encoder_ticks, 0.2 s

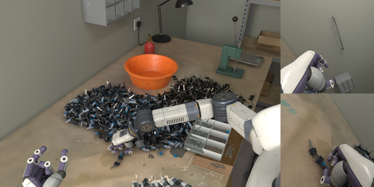R joints 70 51 -85 84 65 -42 11, 656 -283 7, 6 -11 -99, 89 45 0, 12, tips 17 28 106, 17 66 107, 7 44 74, -10 41 66, -21 39 59. L joints 33 45 -18 124 37 -26 127, 563 148 423, 29 -90 33, -95 -31 0, 24, tips 15 -20 125, 15 -74 125, 6 -43 74, -10 -40 66, -21 -39 60. Torso joints 597. Base. Camera 142 476 908, 41 -74 -54, -87 -49 1
2848,2630,1077,2999,2788,1569,2174,12,17,28,106,17,66,107,7,44,74,-10,41,66,-21,39,59,2427,2560,1849,3464,2470,1750,3490,24,15,-20,125,15,-74,125,6,-43,74,-10,-40,66,-21,-39,60,597,0,0,2048

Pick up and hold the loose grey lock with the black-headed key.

2837,2625,1076,2990,2781,1581,2174,12,18,28,107,17,66,108,6,44,74,-10,40,66,-21,40,60,2427,2560,1849,3464,2469,1750,3490,24,15,-20,125,15,-74,125,6,-43,74,-10,-40,66,-21,-39,59,597,0,0,2048
